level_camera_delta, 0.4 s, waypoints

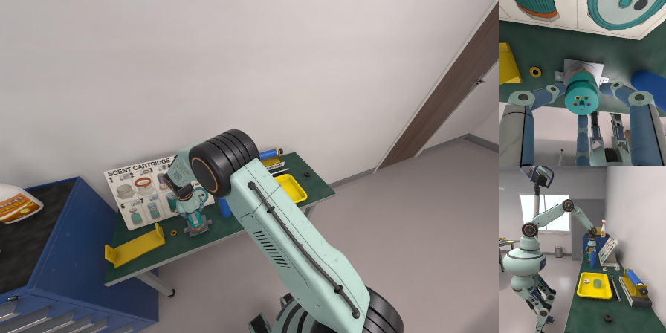R -253 680 403, 0 100 0, 100 0 -1, 59, tips 0 -38 146, 33 19 146, -33 19 147. Base. Camera 776, 0 68 73, 100 0 0

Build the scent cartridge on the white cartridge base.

R500500500500404500501t500500500i501500500m500500500 B500500500
